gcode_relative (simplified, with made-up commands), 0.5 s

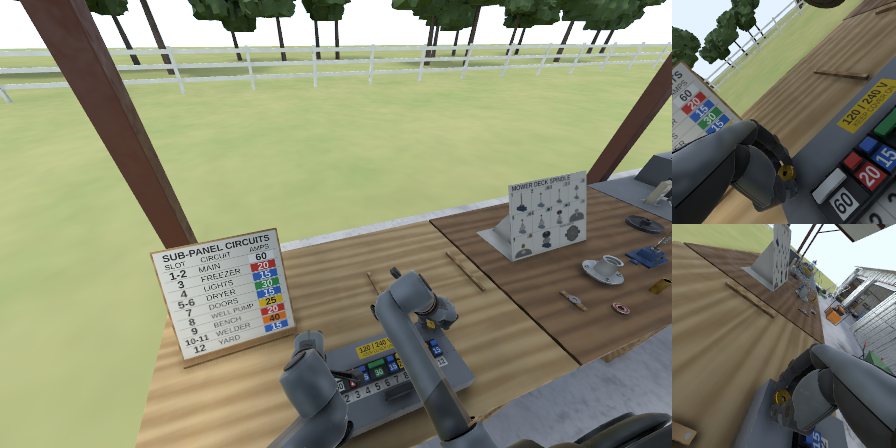R 405 -389 74, 1 0 -100, -10 -99 0, 17, tips 17 28 123, 25 61 125, 6 62 124, -14 42 56. L 398 -60 76, 0 0 -100, -99 14 0, 17, tips 17 -29 123, 25 -63 125, 6 -62 125, -13 -42 57. Base. Camera 133 -26 707, 76 -24 -61, -30 -95 0

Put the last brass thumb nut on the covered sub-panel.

T1 G91 G1 X0.0 Y0.0 Z0.0 A0.0 B0.0 C0.0 S1.9
T2 G91 G1 X-1.5 Y-1.3 Z0.5 A0.3 B0.0 C-53.3 S2.2
